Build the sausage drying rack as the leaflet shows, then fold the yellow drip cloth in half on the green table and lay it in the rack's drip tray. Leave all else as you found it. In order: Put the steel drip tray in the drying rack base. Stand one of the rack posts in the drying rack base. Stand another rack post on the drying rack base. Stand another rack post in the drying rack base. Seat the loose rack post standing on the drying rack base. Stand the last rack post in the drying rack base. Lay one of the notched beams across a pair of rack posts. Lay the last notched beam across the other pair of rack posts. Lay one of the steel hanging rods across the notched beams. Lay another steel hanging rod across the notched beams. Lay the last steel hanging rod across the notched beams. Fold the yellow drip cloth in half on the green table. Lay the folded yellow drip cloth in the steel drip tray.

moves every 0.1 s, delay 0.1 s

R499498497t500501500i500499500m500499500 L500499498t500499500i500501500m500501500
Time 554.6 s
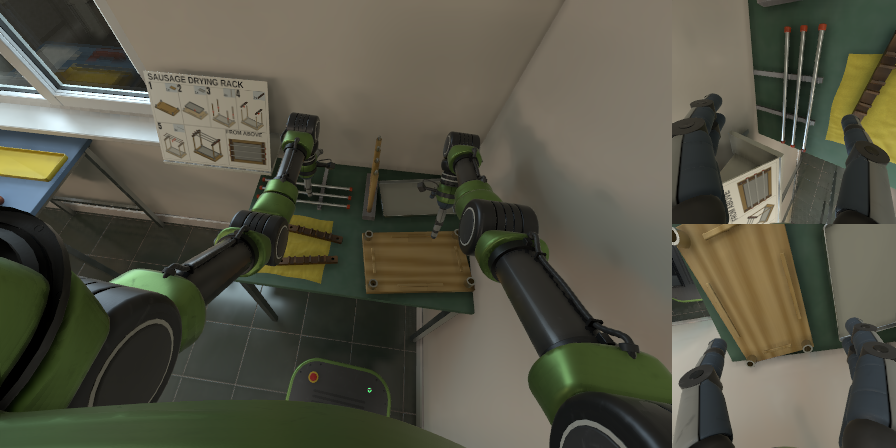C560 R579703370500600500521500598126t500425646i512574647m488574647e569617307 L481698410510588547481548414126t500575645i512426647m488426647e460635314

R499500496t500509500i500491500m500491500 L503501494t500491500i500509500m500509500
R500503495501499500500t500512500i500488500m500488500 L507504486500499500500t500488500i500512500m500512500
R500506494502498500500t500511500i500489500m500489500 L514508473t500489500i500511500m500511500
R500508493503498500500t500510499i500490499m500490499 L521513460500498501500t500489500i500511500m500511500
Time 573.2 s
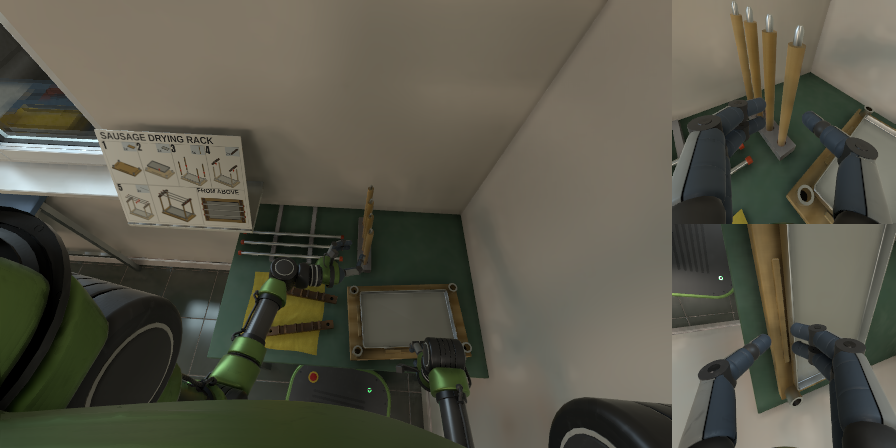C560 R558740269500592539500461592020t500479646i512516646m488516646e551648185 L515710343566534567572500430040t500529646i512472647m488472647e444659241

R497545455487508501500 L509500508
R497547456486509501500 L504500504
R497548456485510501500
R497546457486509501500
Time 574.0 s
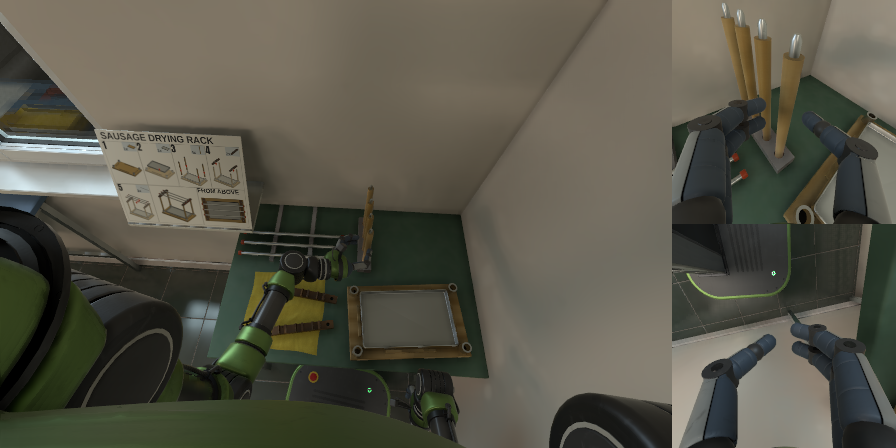C560 R556768241502599512518488598016t500482645i512516646m488516646e549651190 L519710347566534567571500430040t500529646i512472646m488472647e444660245

hold
hold
hold
hold
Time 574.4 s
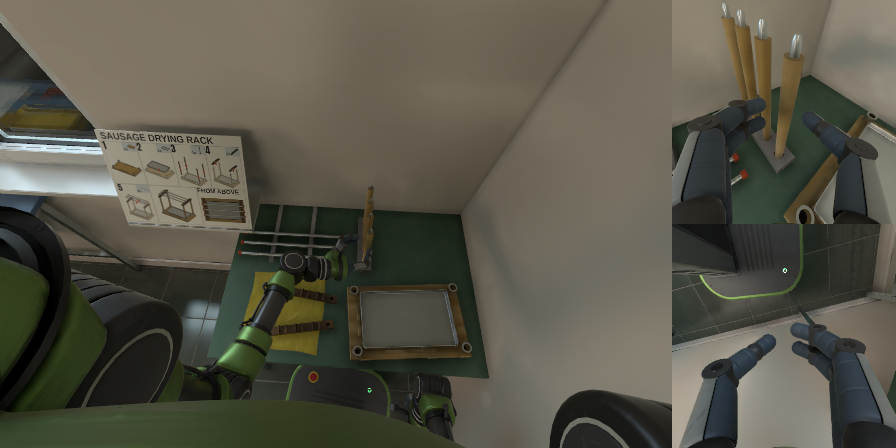C560 R556773236501600507521493597016t500482645i512516646m488516646e547652192 L519710347566534567571500430040t500529646i512472647m488472647e444660245

hold
hold
R500501501
R501502501
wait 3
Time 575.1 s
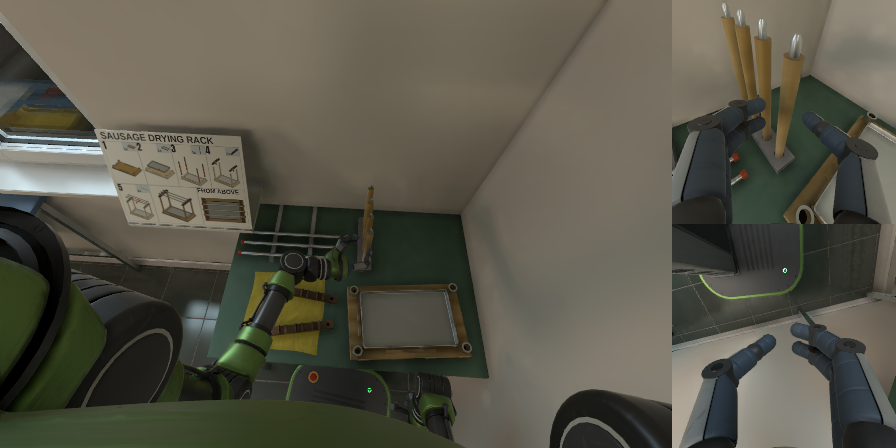C560 R556773236501600507521493597016t500482645i512516646m488516646e547652193 L519710347566534567571500430040t500529646i512472647m488472647e444660245

L505500503t500497500i500503500m500504500
L510500507t500496499m500503499
L514499511500500501500t500488497i500509498m500509498
L514500511t500498500i500501500m500502500
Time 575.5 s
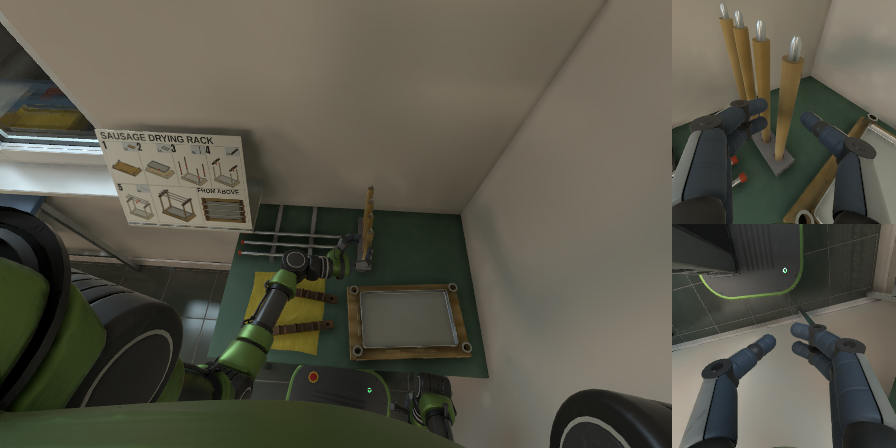C560 R556773236501600507521493597016t500482645i512516646m488516646e547652193 L521710348566534567572500430035t500526645i512474646m488475646e445660247

L510499508t500491497i500508498m500508498
Lt500503502i500498501m500498501
Li500499501m500499501
Lt500500502i500501501m500501501
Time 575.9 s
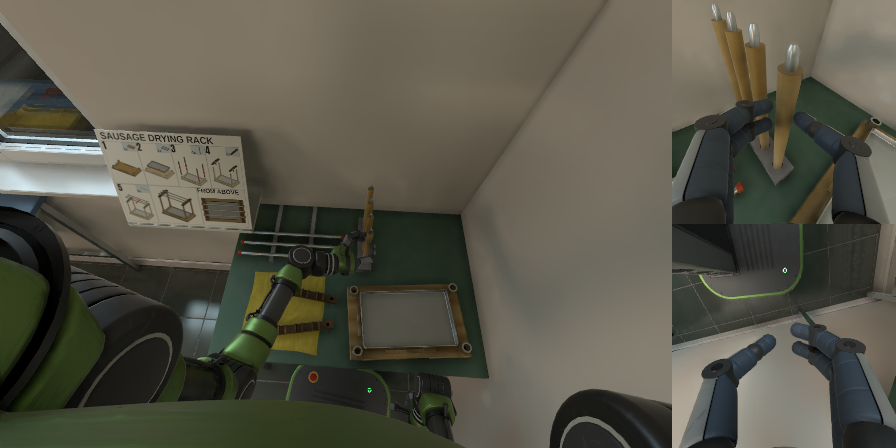C560 R556773236501600507521493597016t500482645i512516646m488516646e547652193 L524710350566535567571500430025t500521644i512479646m488479646e446660250

Lt500496501i500504501m500504501
Lt500495500i500505500m500505500
Lt500495500i500505500m500505500
L500500500t500494500i500506500m500506500
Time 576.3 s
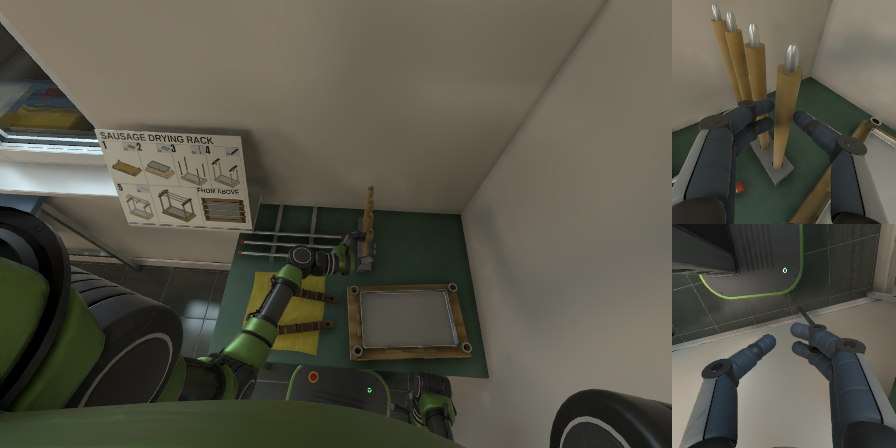C560 R556773236501600507521493597016t500482645i512516646m488516646e547652193 L524710350566535567571500430020t500518646i512481647m488482647e446660250

Lm500505500
Lt500495498i500504499m500503499
Lt500485493i500511495m500511495
Lt500477487i500518491m500518491
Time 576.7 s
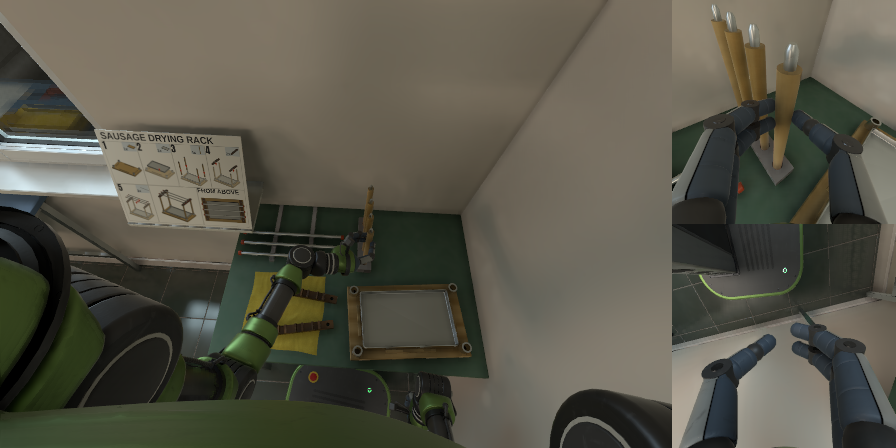C560 R556773236501600507521493597016t500482645i512516646m488516646e547652193 L524710351566535567571500430016t500516646i512483647m488484647e446660250

Lt500475486i500520490m500520490
L500498500i500521491m500521491
L500489500t500477488
L501478499
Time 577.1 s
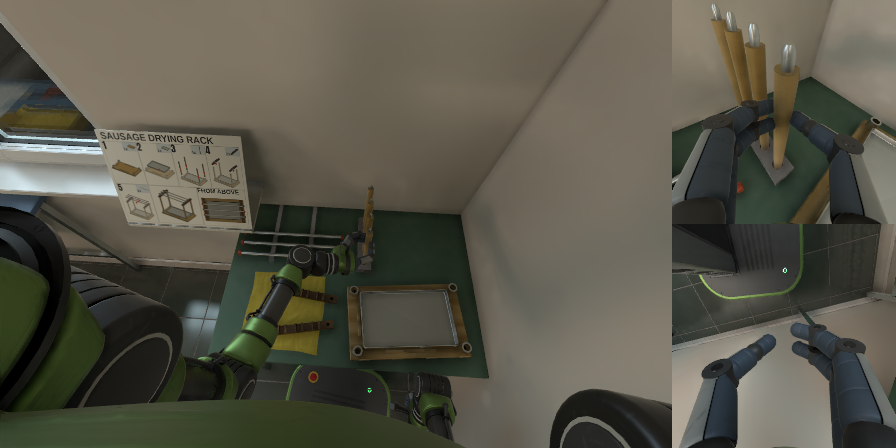C560 R556773236501600507521493597016t500482645i512516646m488516646e547652193 L524710351566535567571500430013t500514644i512484646m488484646e446660250

L509466496501501500500
L519461492501503500500
L537468486501505500500
L552479482500508500500
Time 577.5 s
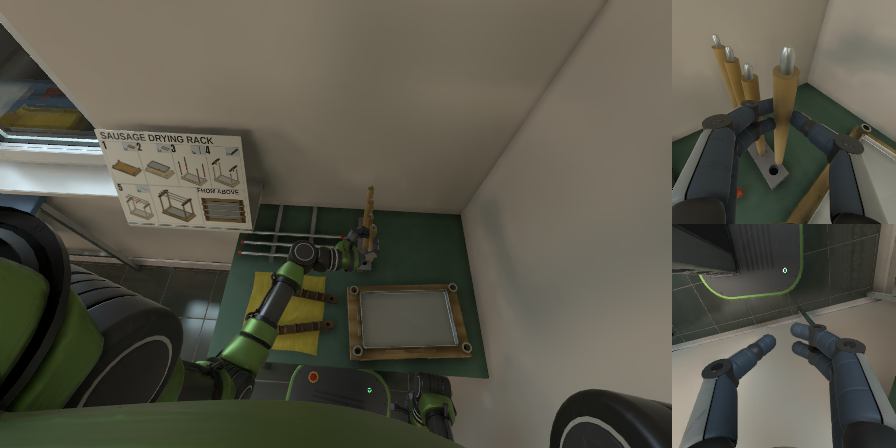C560 R556773236501600507521493597016t500482645i512516646m488516646e547652193 L528700349566535566570501429013t500514644i512484647m488485646e445660248

L564489478500509500500
L568494477500510501500
L569495476500510501500
L568495476500510501500
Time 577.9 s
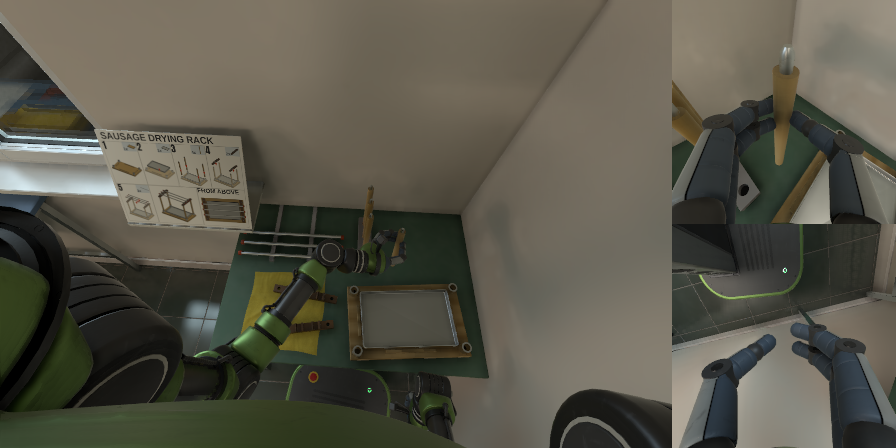C560 R556773236501600507521493597016t500482645i512516646m488516646e547652193 L548696342572535560563501423013t500514644i512484647m488485646e446660253

L568495476500510501500t500477489i500522490
L568494476500510500500
L568494476500510500500
L567495476500510501500
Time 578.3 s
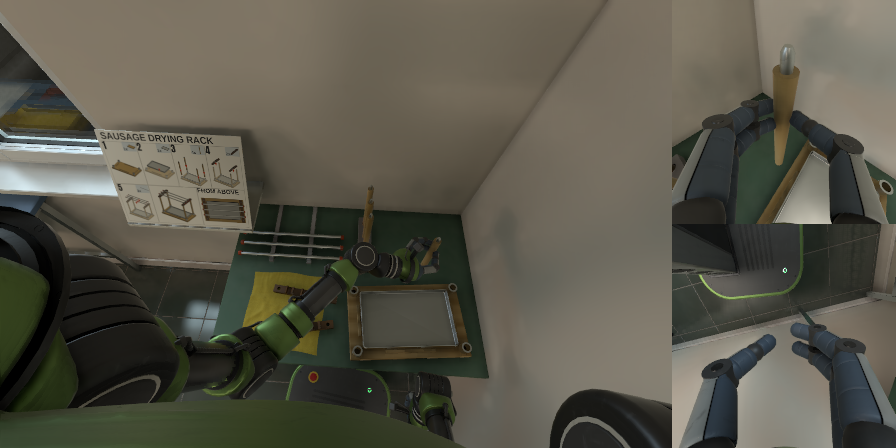C560 R556773236501600507521493597016t500482645i512516646m488516646e547652193 L570694334578536552555502416013t500514644i512484647m488485646e454660261

L565496477500509501500
L560498479500509501500
R499499499 L546502483
L531506488500505500500
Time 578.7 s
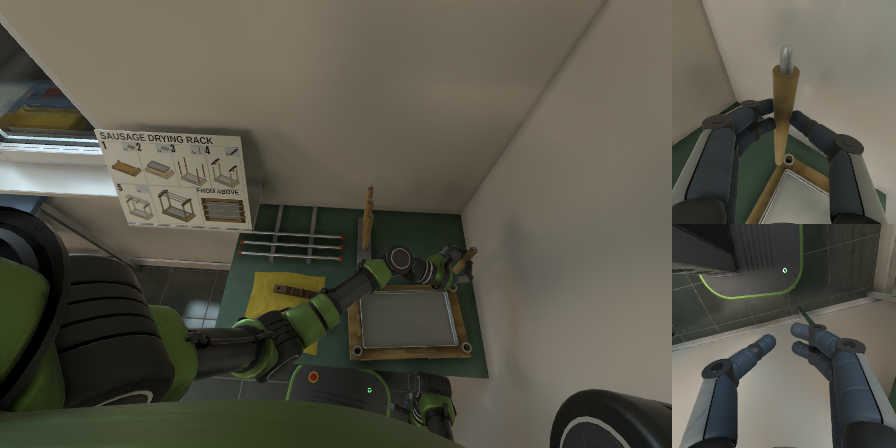C560 R556773236501600507521493597016t500482645i512516646m488516646e547652193 L591693327582537544546503411013t500514644i512484647m488485646e467657268

L516507493
L507505496
hold
hold
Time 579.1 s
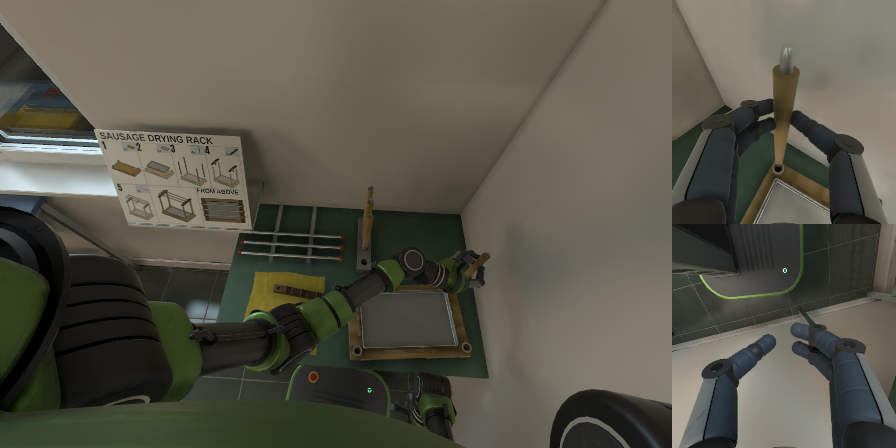C560 R556773236501600507521493597016t500482645i512516646m488516646e547652193 L598696325583537541543502410013t500514644i512484647m488485646e473655271

hold
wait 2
L499499499499500503500
L499499500499500504500
L500499500499500505500
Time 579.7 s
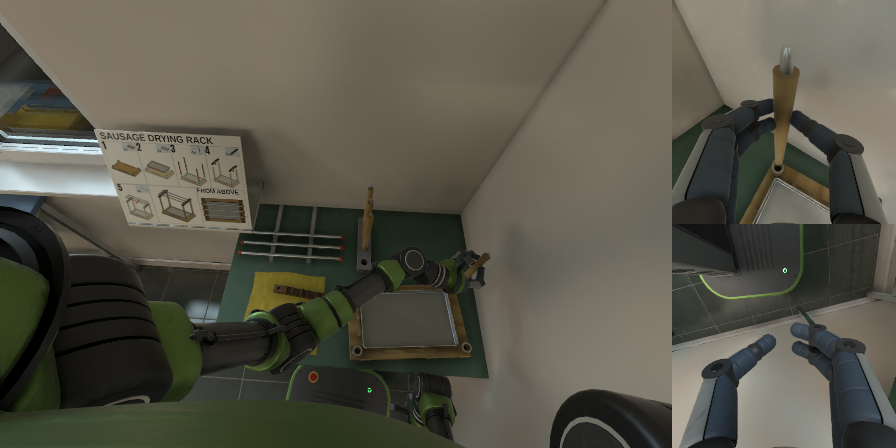C560 R556773236501600507521493597016t500482645i512516646m488516646e547652193 L598696324583538541543503410013t500514644i512484647m488485646e473655271

hold
hold
hold
hold
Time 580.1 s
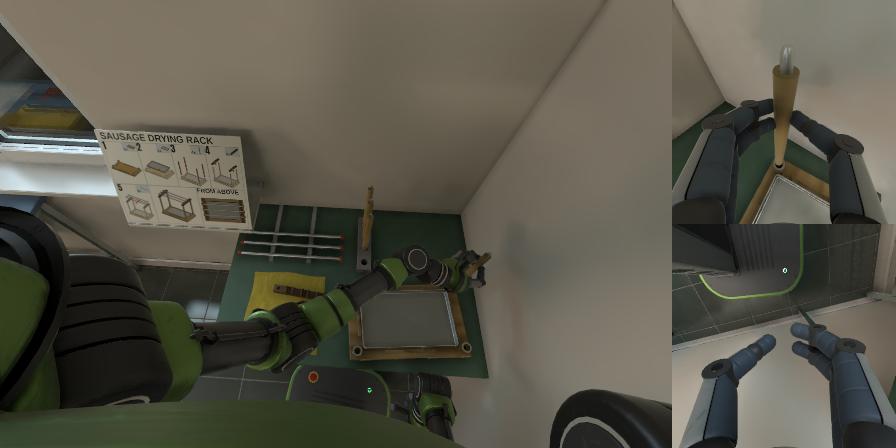C560 R556773236501600507521493597016t500482645i512516646m488516646e547652193 L598696325582541540543504410013t500514644i512484647m488485646e474654272

Lt500478490i500523490
hold
hold
hold
L497500498
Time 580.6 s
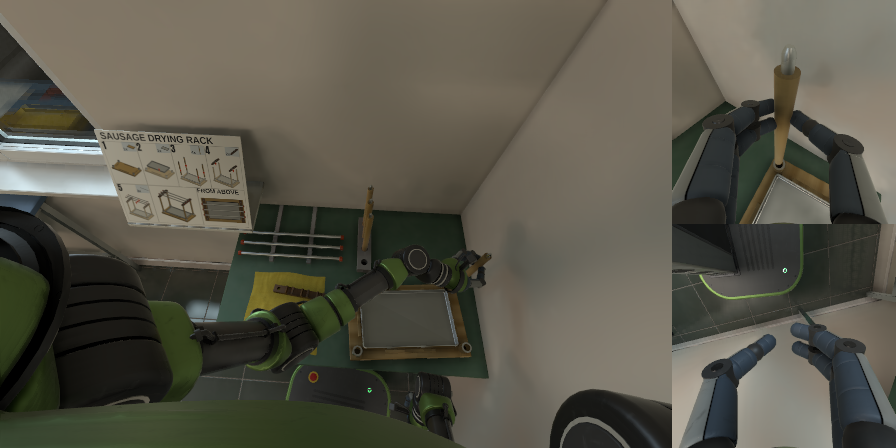C560 R556773236501600507521493597016t500482645i512516646m488516646e547652193 L598696325582541540543504410013t500514645i512484646m488486646e474654272

L495501496
L495503496
L497504497
L499505499
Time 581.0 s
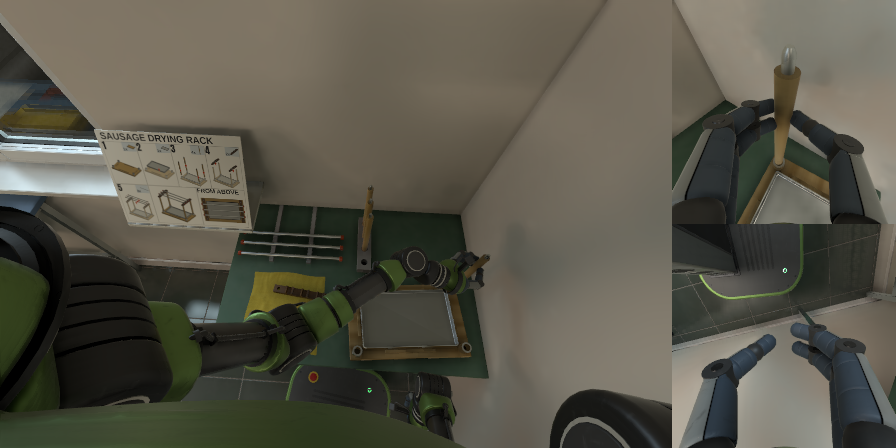C560 R556773236501600507521493597016t500482645i512516646m488516646e547652193 L597697324582541540543504410013t500514645i512484646m488486646e473655271

L499506499
L498508499
L498509499
L498509499
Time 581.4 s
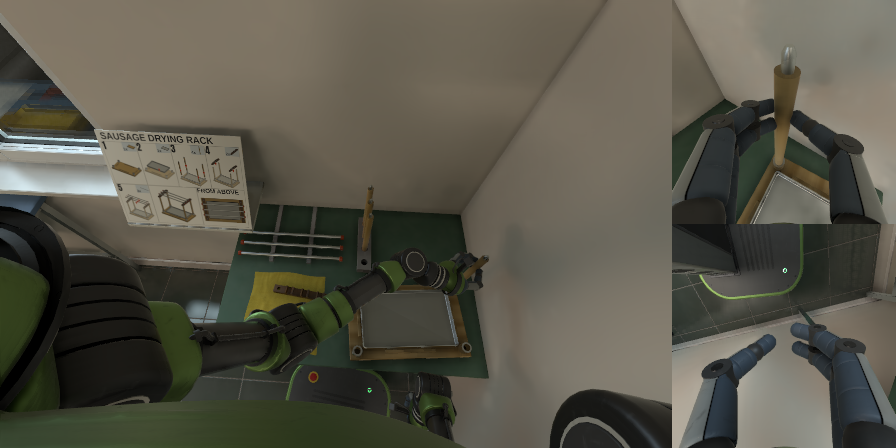C560 R556773236501600507521493597016t500482645i512516646m488516646e547652193 L597699324582541541543504410013t500514645i512484646m488486646e474655271

hold
L498506499
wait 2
L498509499
L499512500
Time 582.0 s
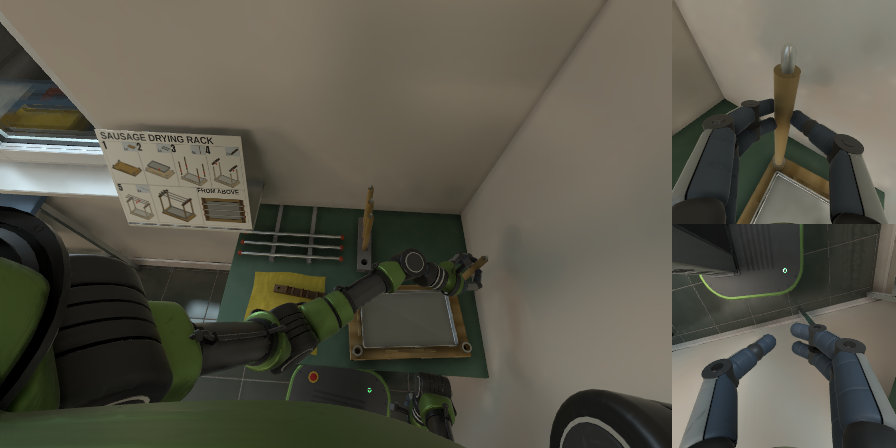C560 R556773236501600507521493597016t500482645i512516646m488516646e547652193 L597700324582540541543504410013t500514645i512484646m488486646e474654272

L499515500
L499515500
L498513500
L498510500
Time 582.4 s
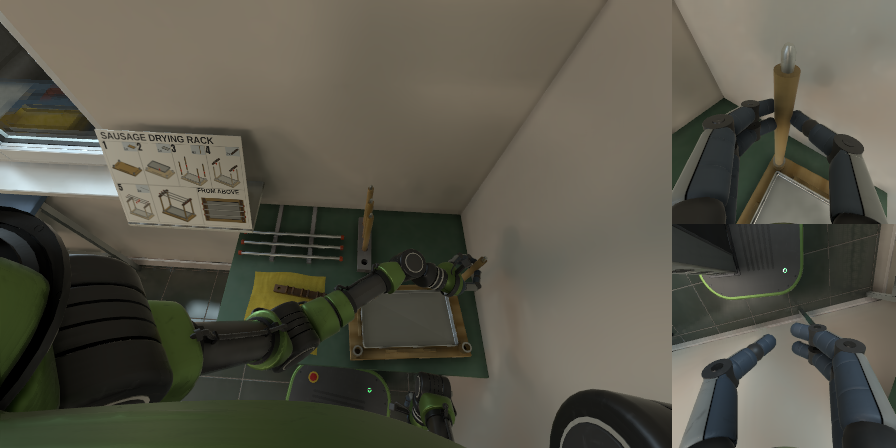C560 R556773237501600507521493597016t500482645i512516646m488516646e547652193 L597702324582540541543504410013t500514645i512484646m488486646e475654272

hold
hold
hold
L499511499
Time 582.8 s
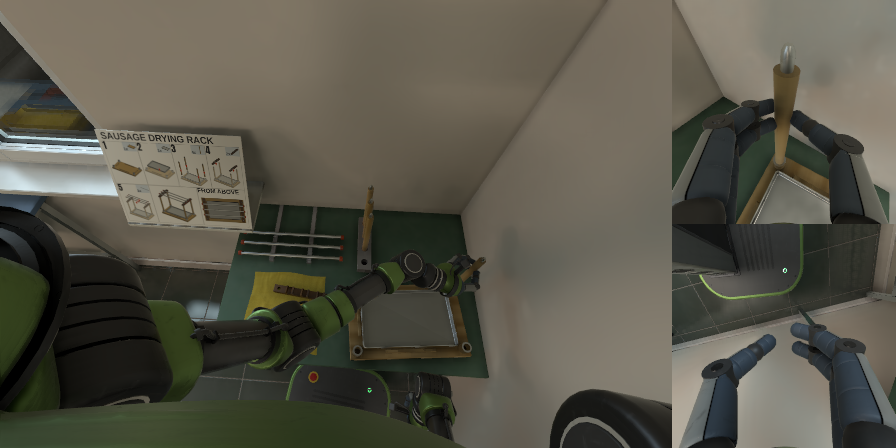C560 R556773236501600507521493597016t500482645i512516646m488516646e547652193 L597703325582540541543504410013t500514645i512484646m488486646e475654273

L499517499
L499517499
Li500523489
hold
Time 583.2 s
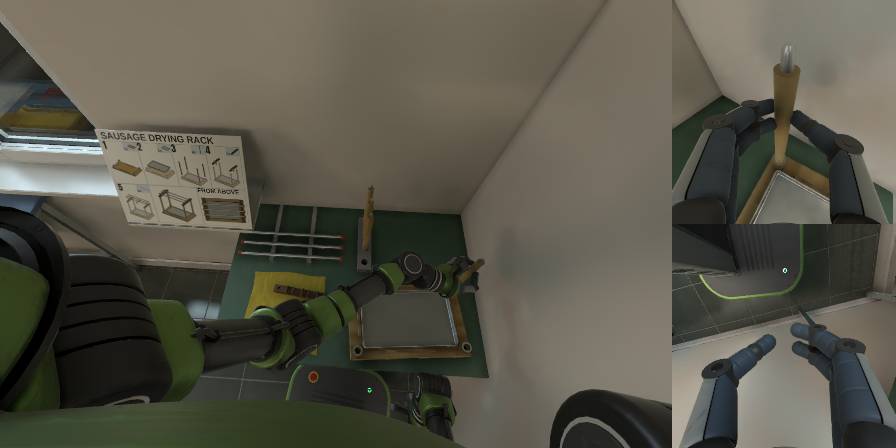C560 R556773236501600507521493597016t500482645i512516646m488516646e547652193 L598705325582540541543504410013t500514645i512484646m488486646e476653273

hold
L498504499t500483493i500518492m500515494
L499500499t500494498i500506498m500505498
L499499499t500501500i500499500m500499500
Lt500502500i500498500m500498500
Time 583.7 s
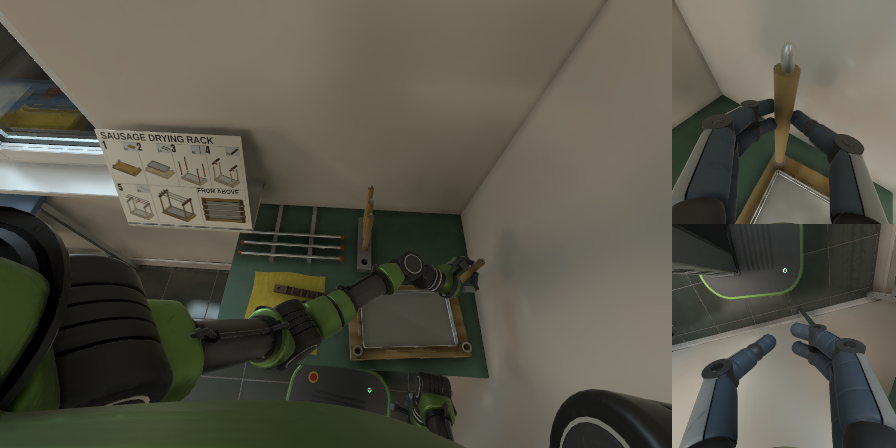C560 R556773236501600507521493597016t500482645i512516646m488516646e547652193 L597705324582541541543504410014t500515645i512483647m488485646e476653273

Lt500503500i500497500m500497500
L497499499t500504500i500496500m500496500
L490496495t500512500i500490500m500488500
L479494492m500490500
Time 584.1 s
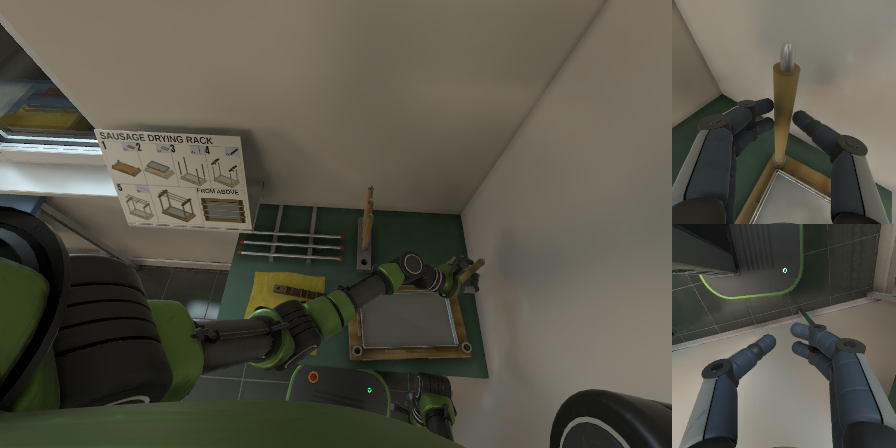C560 R556773236501600507521493597016t500482645i512516646m488516646e547652193 L597705324582541540543504410022t500519645i512480647m488482646e476654273

L463494493500498500500
L449495499499496500500
L439499510499493500500i500499500
L434502521499491500500
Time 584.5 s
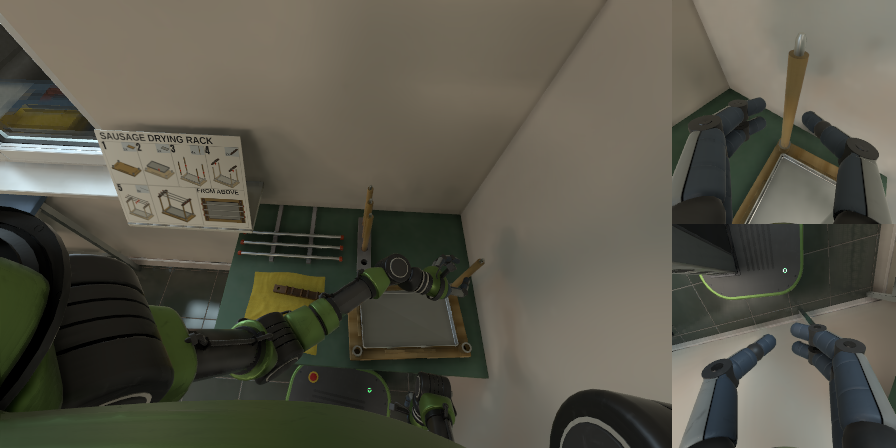C560 R556773236501600507521493597016t500482645i512516646m488516646e547652193 L585704323580542542545503411040t500529645i512472647m488473646e466657267

L433505528499489500500
L433506530499488500500
L434506530499488499500
L434506530500488500500
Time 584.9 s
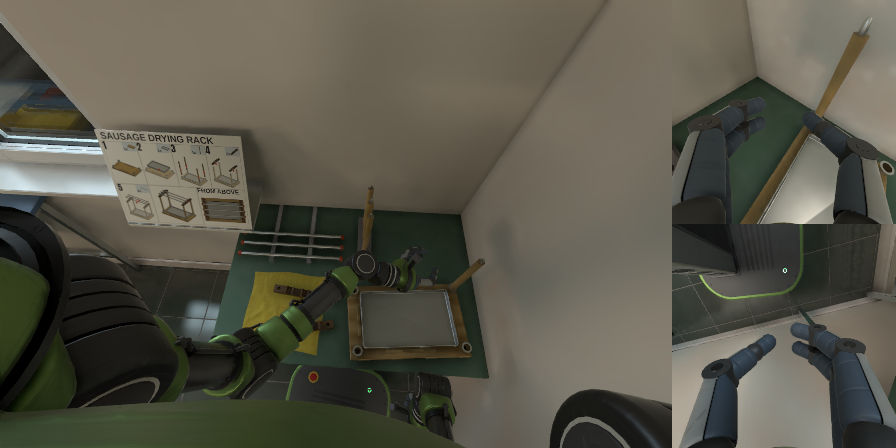C560 R556773236501600507521493597016t500482645i512516646m488516646e547652193 L564705332575543551555502417040t500529645i512472647m488473646e454660261

L433506530500488500500
L433506529500487500500
L433506529500487499500
L434506530500487499500
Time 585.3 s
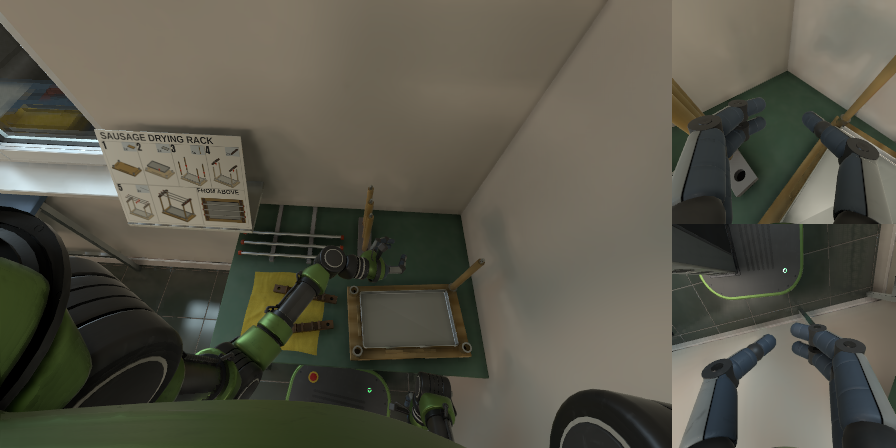C560 R556773236501600507521493597016t500482645i512516646m488516646e547652193 L542707342568543560566501425040t500529645i512472647m488472646e447660254

L438505531500488499500
L445505532500489500500
L465503530500492500500
L485502526500495500500
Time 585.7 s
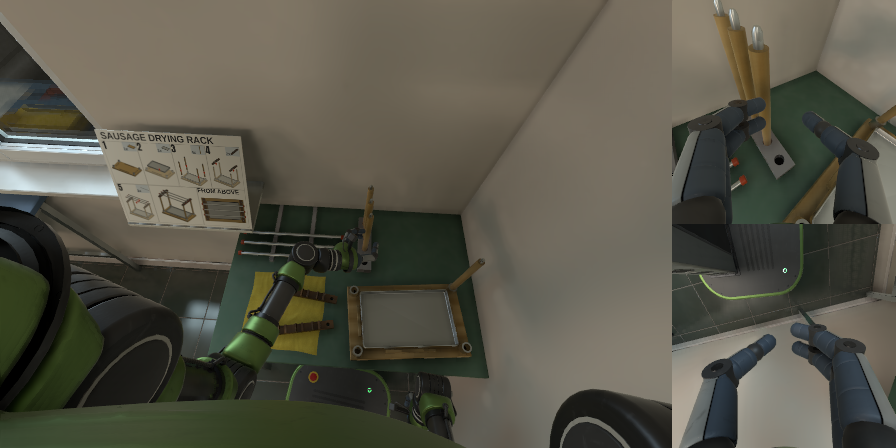C560 R556773236501600507521493597016t500482645i512516646m488516646e547652193 L522709353560542568575500434040t500529645i512472647m488472646e446660250

L499500518500497500500
L503500510
L503499504
hold
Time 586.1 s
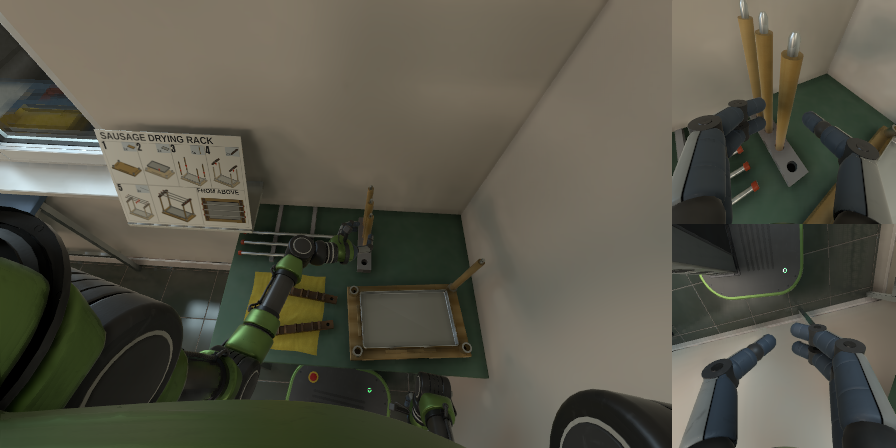C560 R556773236501600507521493597016t500482645i512516646m488516646e547652193 L521709359558542570577500436040t500529645i512472647m488472646e447660253

hold
hold
L504500504t500497501i500505500m500503501
R500500500 L508500509t500496501m500504501
